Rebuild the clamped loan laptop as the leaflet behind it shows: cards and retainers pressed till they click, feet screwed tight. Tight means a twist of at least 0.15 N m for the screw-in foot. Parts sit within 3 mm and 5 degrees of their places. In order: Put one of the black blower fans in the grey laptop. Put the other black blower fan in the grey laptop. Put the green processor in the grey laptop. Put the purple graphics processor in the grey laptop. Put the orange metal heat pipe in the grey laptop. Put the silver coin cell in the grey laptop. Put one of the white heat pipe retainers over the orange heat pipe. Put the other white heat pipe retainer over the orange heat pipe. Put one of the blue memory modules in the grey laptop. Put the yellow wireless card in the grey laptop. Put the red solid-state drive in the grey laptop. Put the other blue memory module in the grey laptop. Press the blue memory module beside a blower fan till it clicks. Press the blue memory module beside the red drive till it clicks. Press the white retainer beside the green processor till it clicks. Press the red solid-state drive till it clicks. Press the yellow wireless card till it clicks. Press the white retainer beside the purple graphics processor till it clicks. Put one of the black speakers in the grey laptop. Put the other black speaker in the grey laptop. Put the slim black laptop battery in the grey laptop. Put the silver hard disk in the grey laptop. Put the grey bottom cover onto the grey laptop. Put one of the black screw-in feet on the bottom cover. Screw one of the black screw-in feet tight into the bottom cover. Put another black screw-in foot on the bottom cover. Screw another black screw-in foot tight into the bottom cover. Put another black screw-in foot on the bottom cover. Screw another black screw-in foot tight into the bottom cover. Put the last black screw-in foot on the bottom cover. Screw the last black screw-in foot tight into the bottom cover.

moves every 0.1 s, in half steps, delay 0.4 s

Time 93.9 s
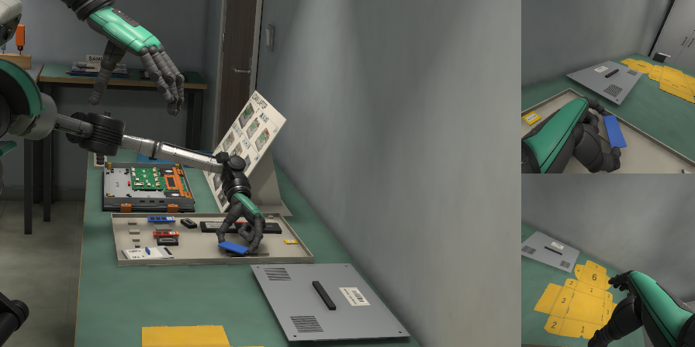C516 R458554522501600500600500493096t515488623i521606624m504606625r487607622l472604602e367529474 L498658653465570437412500548040t515488618i515410623m507455563r490458556l478458551e414608686

L501486511528500483500
L501492513528500483500
L501494513528500483500
L501494513527500485500
L501496513529500485500
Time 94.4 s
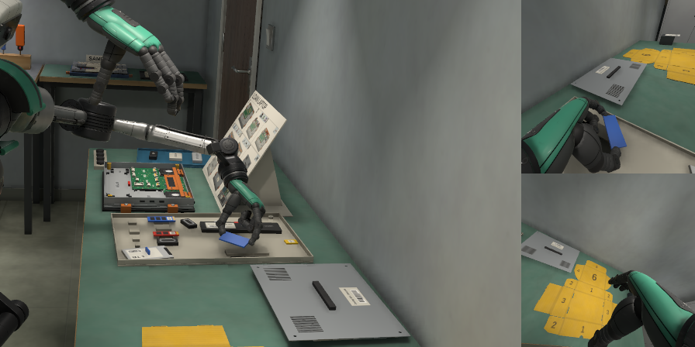C516 R458554522501600500600499493096t515488623i521606624m504606625r487607622l472604602e367528474 L498653654475586455412500548040t515488618i516410623m507455563r490458556l478458551e408601693

L499498510530500483500
L499498510530500483500
L499498510528500483500
L501498511527500485500
L499498510529500485500
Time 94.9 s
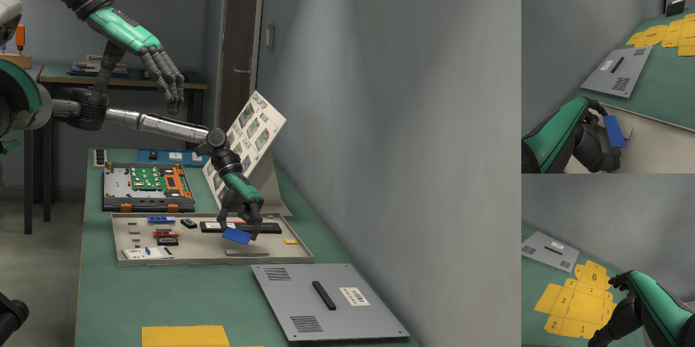C516 R458554522501600500600500493096t515488623i521606624m504606625r487607622l472604602e367529474 L499653658489597479412501548040t515488618i516410623m507455563r490458556l478458551e403596697

L499498510530500483500
L499498510528500483500
L499500510528500483500
L501502511530500483500
L501502511530500483500
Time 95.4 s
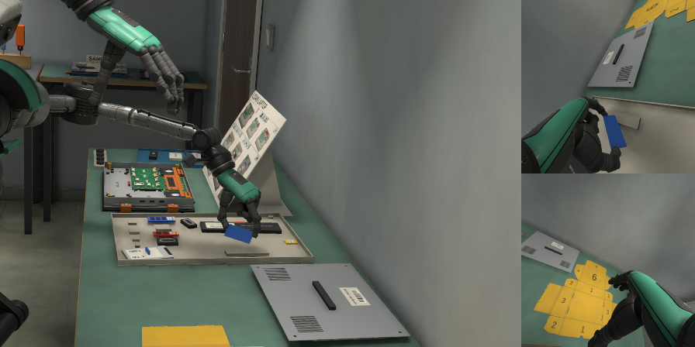C516 R458554522501600500600500493096t515488623i521606624m504606625r487607622l472604602e367529474 L500652662505600505413501549040t515488618i516410623m507455563r490458556l478458551e399594699

L501500513529500485500
L501498513530500483500
L501500513528500483500
L501502513528500483500
L500502515530500483500
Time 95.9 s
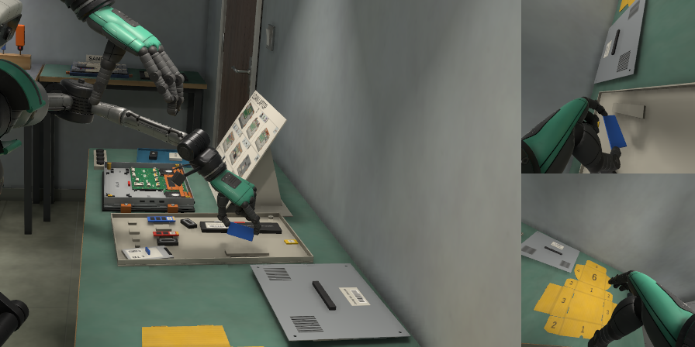C516 R458554522501600500600499493096t515488623i521606624m504606625r487607622l472604602e367529474 L501652666520593531413503549040t515488618i516410623m507455563r490458556l478458551e396593700

L500504515527500485500
L501506513525500486500
L502510509522500488500
L502512507520500489500
L500512506515500490500
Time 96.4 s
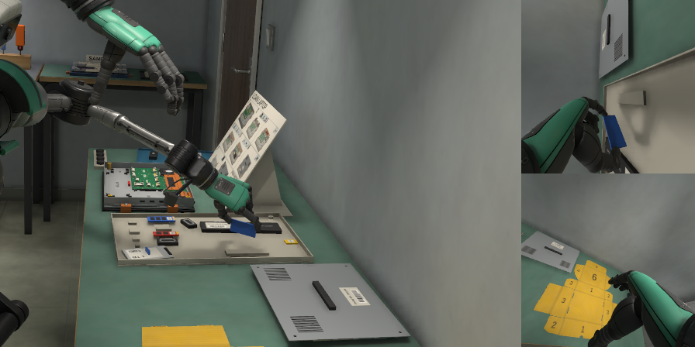C516 R458554522501600500600499493096t515488623i521606624m504606625r487607622l472604602e367529474 L502652671533578554413503549040t515488618i516410623m507455563r490458556l478458551e395594701

L499512502513500491500
L498512499510500494500
L498510499507500496500
L500506500
L500506500
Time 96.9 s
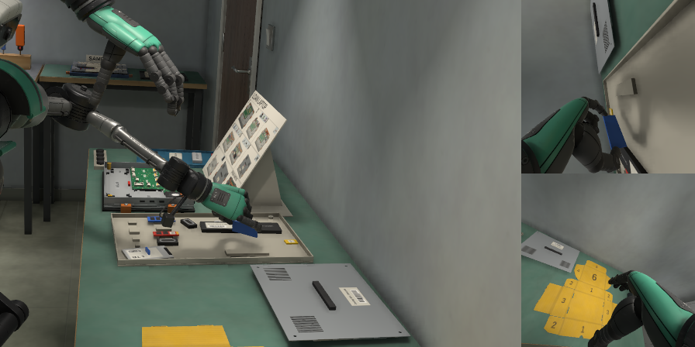C516 R458554522501600500600499493096t515488623i521606624m504606625r487607622l472604602e367529474 L502653673541562567414504550040t515488618i516410623m507455563r490458556l478458551e396597700

hold
hold
hold
hold
hold
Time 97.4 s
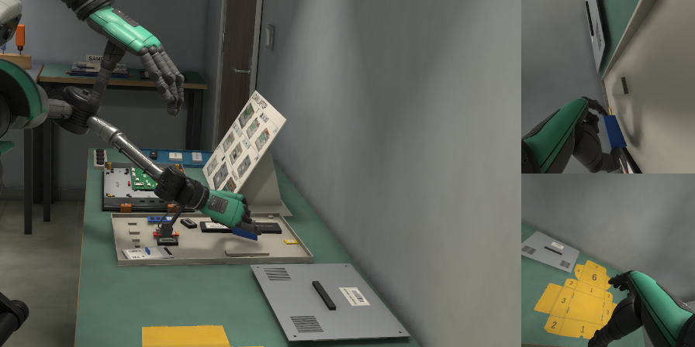C516 R458554522501600500600499493096t515488623i521606624m504606625r487607622l472604602e367529474 L502656674544557570414504550040t515488618i516410623m507455563r490458556l478458551e396599699

L500504500
L500510500
L498510499
L499506498t498497499i500510500r500499500
Lt500499500i500503500
Lt500500501i500500501r500501500
Lt501500502i501499502r500501500
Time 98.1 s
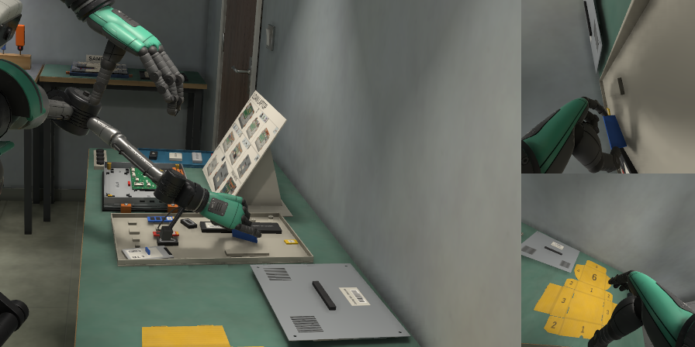C516 R458554522501600500600499493096t515488623i521606624m504606625r487607622l472604602e367529474 L502657674543557570414504550040t515488618i516410623m507455563r490458556l478458551e397599699

Lt500501503i501499502
Lt499500503i501498501
Lt501505504i500495501m500501502r500500501l500501501
Lt500509503i499496501m500501505r500501502l500501504
Lt503510501i499499500m500502507r500501506l500501503
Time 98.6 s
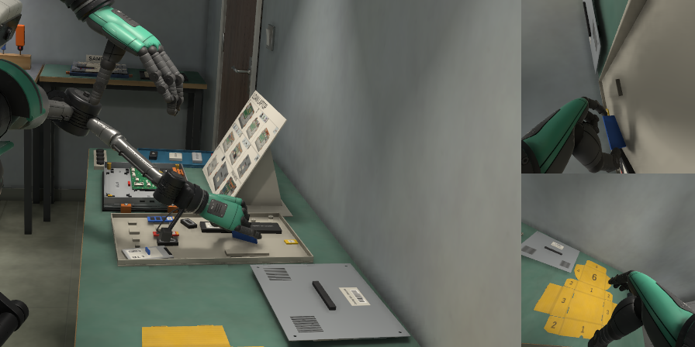C516 R458554522501600500600499493096t515488623i521606624m504606625r487607622l472604602e367529474 L502658673544557570414504550043t515489620i515408624m507455563r490458556l478458551e397600699

Lt500507500m500501507l501501506
Lm500500506
Lr500500502
Lr500500502l500500502
Lm500500501r500500502
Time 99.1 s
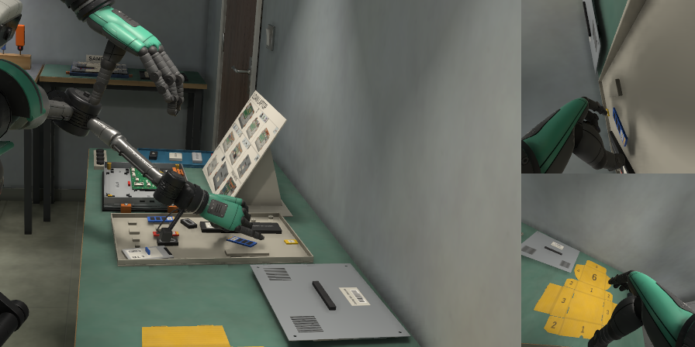C516 R458554522501600500600499493096t515488623i521606624m504606625r487607622l472604602e367529474 L502658673543557570414504550053t515498625i515403626m507456568r490459559l478460554e397600699

Lr500500502l500501501
Lr500500502
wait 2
L500490500
L500478500
L498466499
L492458500
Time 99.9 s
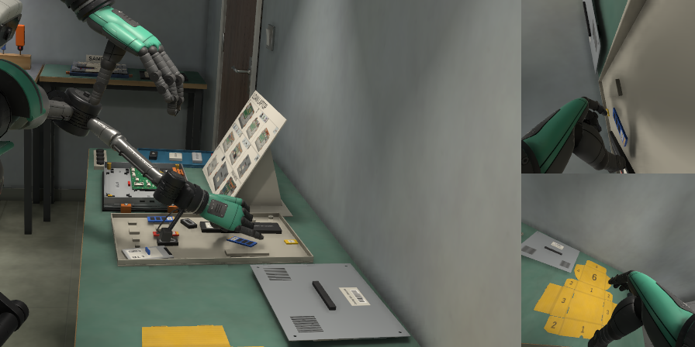C516 R458554522501600500600499493096t515488623i521606624m504606625r487607622l472604602e367529474 L502658673544557570414504550056t515501624i515404625m507456574r490460566l479461560e397600699

L478448496
L463438492
L441434488
L425438485
L425446485
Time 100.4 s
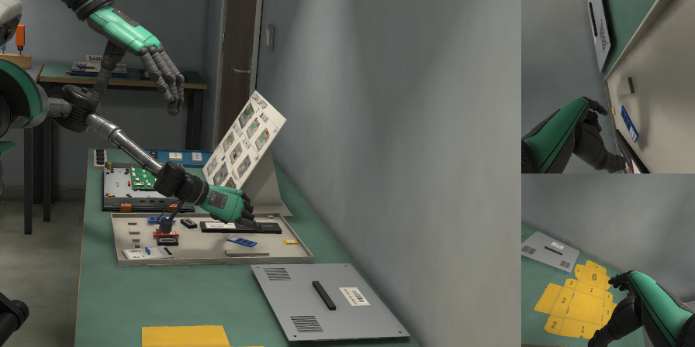C516 R458554522500600500600500493096t515488623i521606624m504606625r487607622l472604602e367529474 L501652673544557570414504550056t515501624i515404625m507456574r490460566l479461560e395597700

L435458488
L451472490
L467480493
L482488497
L492494500
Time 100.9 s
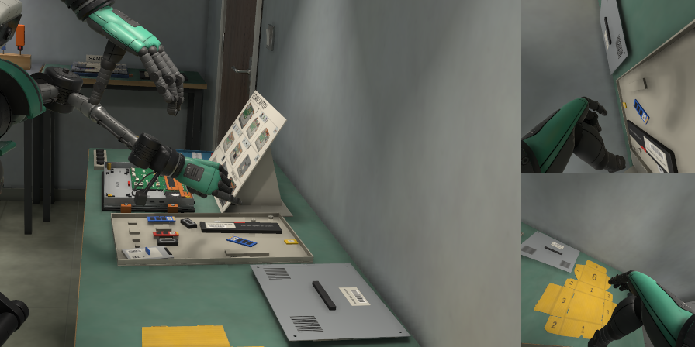C516 R458554522500600500600500493096t515488623i521606624m504606625r487607622l472604602e367529474 L486636670544557570414505551056t515501624i515404625m507456574r490460566l479461560e383587704

hold
hold
hold
hold
hold
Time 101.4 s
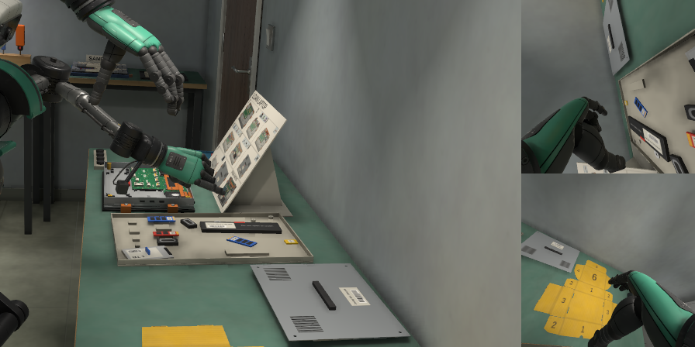C516 R458554522500600500600500493096t515488623i521606624m504606625r487607622l472604602e367529474 L478631669544557570414504550056t515501624i515404625m507456574r490460566l479461560e377582705

B500502500
B498508500
B496517500
B494527500
B492535500
B490541500
L499500504 B489545500
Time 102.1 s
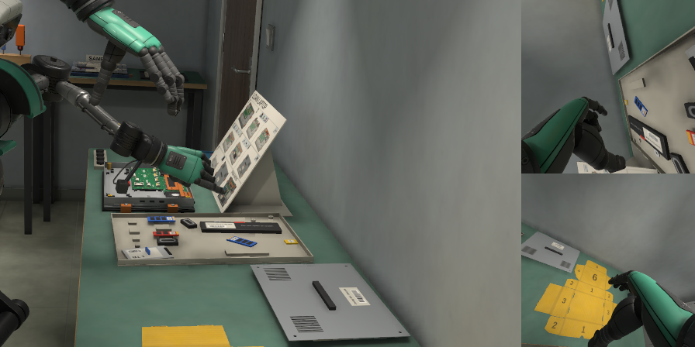C516 R458554523500600501600500493096t515488623i521606624m504606625r487607622l472604602e367529476 L477631670543556570414504550056t515501624i515404625m507456574r490460566l479461560e377582706

B489547500
B488548501
B488548501
B489546500
B491541500
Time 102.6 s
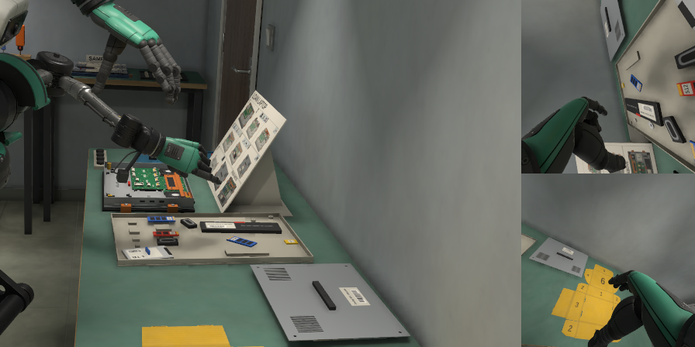C516 R454554545501600500600499493096t515488623i521606624m504606625r487607622l472604602e364529495 L474631692543557570414504550056t515501624i515404625m507456574r490460566l479461560e374582726

B492534500
B494527500
B496519500
B498510500
hold
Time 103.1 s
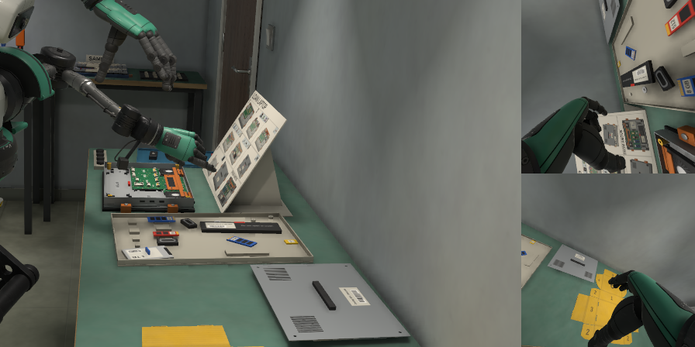C516 R450554570501600500600499493096t515488623i521606624m504606625r487607622l472604602e360529520 L470631717543557570414504550056t515501624i515404625m507456574r490460566l479461560e370582751

hold
hold
hold
hold
hold
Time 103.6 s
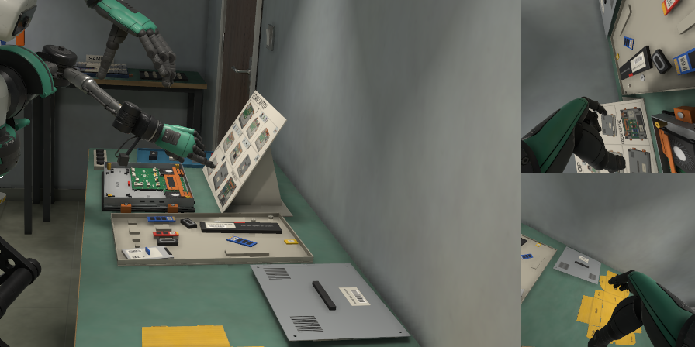C516 R449554577501600500600499493096t515488623i521606624m504606625r487607622l472604602e358528529 L469631723543557570414504550056t515501624i515404625m507456574r490460566l479461560e369582760

hold
hold
hold
L504502501494496500500
L516510500479486502500
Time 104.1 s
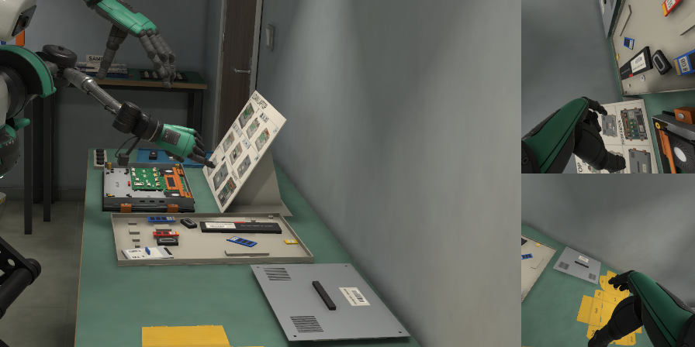C516 R449554576501600500600499493096t515488623i521606624m504606625r487607622l472604602e358529529 L469631723543557570414504550056t515501624i515404625m507456574r490460566l479461560e369582760

L530518496459474505500
L543522487442464508500
L551518473430456512500
L554508455425454514500e574524481
L552496440429456517500e575514477
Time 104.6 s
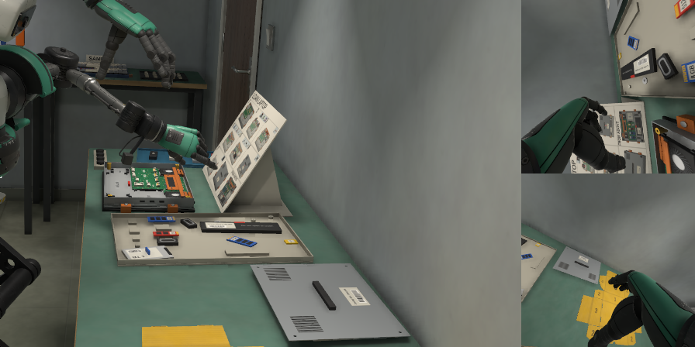C516 R449554576501600500600499493096t515488623i521606624m504606625r487607622l472604602e358529529 L471632723538565566410508543056t515501624i515404625m507456574r490460566l479461560e370583759

L546484434435460515500e570506474
L534482439448468514500e554502478
L521482456464478511500e535498485
L511488476482490505500
hold
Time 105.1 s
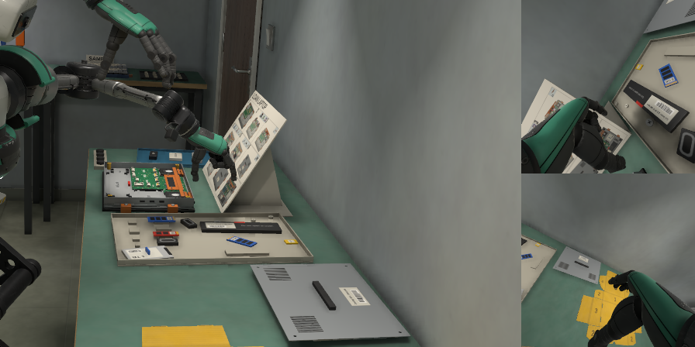C516 R450554576501600500600499493096t515488623i521606624m504606625r487607622l472604602e358529529 L483636710508597522400509498056t515501624i515404625m507456574r490460566l479461560e387590755

L500498500500500500500
L498500501500500500500
hold
L500504500t500495500i500506500
L500512500t500492496i500512491
